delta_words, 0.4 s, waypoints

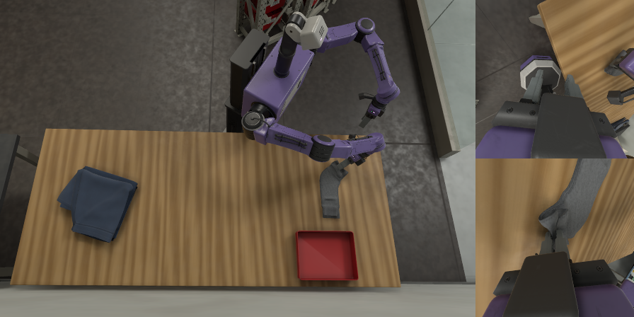R 568 1450 468, -48 83 -29, -71 -56 -42, 9. L 689 1395 688, -18 94 -29, -50 -34 -79, 45. Base. Camera 2274, 3 94 33, 100 -4 0

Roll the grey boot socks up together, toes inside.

R left 3 up 13 near 2 tipaway 7 ccw 2 tipright 11 close 4 L right 0 B500500500
